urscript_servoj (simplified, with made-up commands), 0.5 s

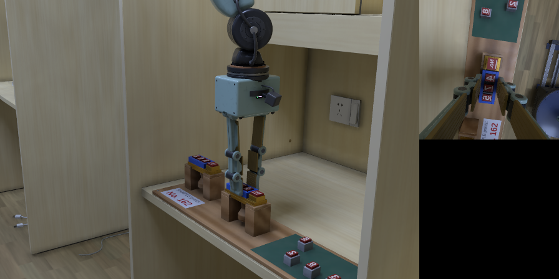R joints 28 49 99 0 32 -119, 738 -380 865, 0 0 -100, -100 -1 0, 34. Torso joints 159. Camera 81 -1208 1258, 54 80 -27, 83 -56 0
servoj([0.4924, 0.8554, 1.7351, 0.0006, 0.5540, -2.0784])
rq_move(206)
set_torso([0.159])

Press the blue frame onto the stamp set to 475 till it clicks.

servoj([0.4924, 0.8555, 1.7363, 0.0006, 0.5523, -2.0784])
rq_move(190)
